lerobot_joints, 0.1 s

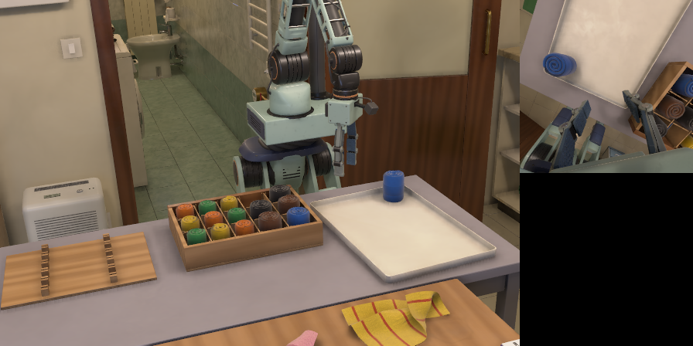R joints -4 18 -3 119 1 44 -44, 438 14 133, 0 0 -100, 70 -71 0, 74. Torso joints 374. Base. Camera 1948 -633 801, -89 24 -39, 28 96 -5
{"j1.pos": -4.3, "j2.pos": 17.5, "j3.pos": -2.6, "j4.pos": 118.6, "j5.pos": 1.0, "j6.pos": 44.0, "j7.pos": -43.7, "grip.pos": 53, "t1.pos": 373.9, "forward.pos": 0.0, "left.pos": 0.0, "turn_left.pos": 0.0}

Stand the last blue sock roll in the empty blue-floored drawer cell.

{"j1.pos": -9.9, "j2.pos": 18.6, "j3.pos": -0.6, "j4.pos": 117.0, "j5.pos": 0.7, "j6.pos": 44.5, "j7.pos": -36.0, "grip.pos": 53, "t1.pos": 373.9, "forward.pos": 0.0, "left.pos": -0.2, "turn_left.pos": 0.0}
